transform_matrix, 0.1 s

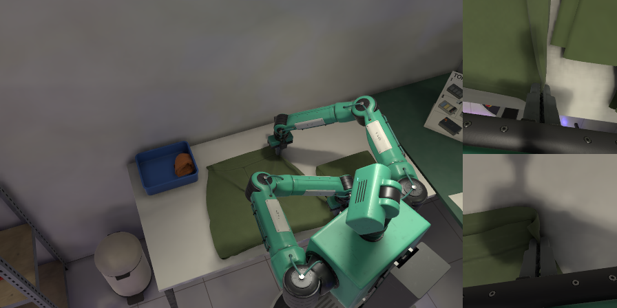R 687 -262 18, 0 0 -100, -31 -95 0, 3. L 281 -229 33, 0 0 -100, -33 -95 0, 3. Base. Camera -135 666 1650, 47 -36 -80, -62 -78 -1
right matrix: 0.949 -0.314 0.001 0.687 -0.314 -0.949 0.001 -0.262 0.000 -0.001 -1.000 0.018; gripper: 0.003
left matrix: 0.946 -0.325 0.003 0.281 -0.325 -0.946 0.002 -0.229 0.002 -0.003 -1.000 0.033; gripper: 0.003
base: 0.000 0.000 0.000

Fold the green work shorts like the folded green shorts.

right matrix: 0.949 -0.315 0.000 0.688 -0.315 -0.949 0.000 -0.260 0.000 0.000 -1.000 0.020; gripper: 0.001
left matrix: 0.946 -0.325 0.003 0.282 -0.325 -0.946 0.003 -0.225 0.002 -0.004 -1.000 0.035; gripper: 0.000
